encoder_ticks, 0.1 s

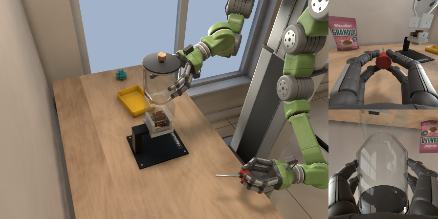R joints -42 -14 39 100 125 77 97, 557 70 1085, 91 16 -38, -17 98 0, 103, tips 18 -61 148, 18 58 147, -18 58 147, -18 -60 147. L joints 74 -23 32 59 -130 116 119, 389 362 870, 93 -36 0, -36 -93 0, 10, tips 20 13 145, 18 -13 146, -18 -10 145, -18 12 145. Torso joints 747. Base. Camera 848 670 1559, -34 -67 -66, -91 41 5
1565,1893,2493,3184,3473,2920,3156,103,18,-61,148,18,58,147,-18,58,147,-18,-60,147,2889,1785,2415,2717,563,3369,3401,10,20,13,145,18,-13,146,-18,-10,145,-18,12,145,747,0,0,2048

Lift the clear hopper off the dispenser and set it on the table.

1527,1968,2481,3116,3429,2935,3195,88,18,-50,150,18,38,148,-18,38,148,-18,-37,148,2889,1785,2414,2716,563,3370,3401,0,18,-5,137,18,15,131,-18,15,131,-18,-14,131,747,0,0,2048
